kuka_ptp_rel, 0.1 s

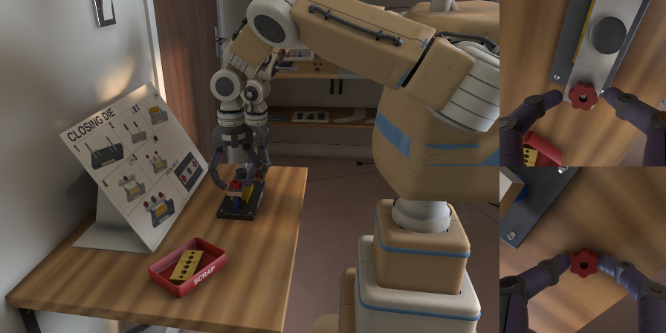R joints 107 8 -128 90 -54 14 -140, 417 -153 796, 0 0 -100, 66 -75 0, 26, tips 0 -20 146, 0 22 146. L joints 118 -12 -133 76 -48 35 -157, 431 52 866, 0 1 -100, -93 -37 0, 41, tips 0 30 146, 0 -28 146. Torso joints 438. Base. Camera 211 863 1301, 20 -88 -43, -98 -20 -4

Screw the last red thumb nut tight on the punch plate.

R: PTP_REL {A1 0.17, A2 0.07, A3 0.07, A4 0.15, A5 -0.08, A6 0.08, A7 0.05}
R: GRIP(10.6)
L: PTP_REL {A1 0.10, A2 -0.02, A3 0.03, A4 -0.01, A5 -0.03, A6 0.09, A7 0.01}
L: GRIP(44.4)
